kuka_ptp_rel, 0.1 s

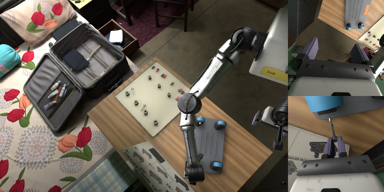R joints 63 22 -79 56 68 -76 19, 639 -192 79, 0 0 -100, -25 97 0, 13. L joints 106 16 -83 114 109 -94 100, 369 -18 465, 0 0 -100, 0 -100 0, 94. Torso joints 462. Base. Camera 753 -222 1299, -31 -33 -89, -48 87 -15

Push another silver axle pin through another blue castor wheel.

R: PTP_REL {A1 -0.39, A2 1.12, A3 0.08, A4 2.15, A5 -0.09, A6 -0.09, A7 0.67}
R: GRIP(0.0)
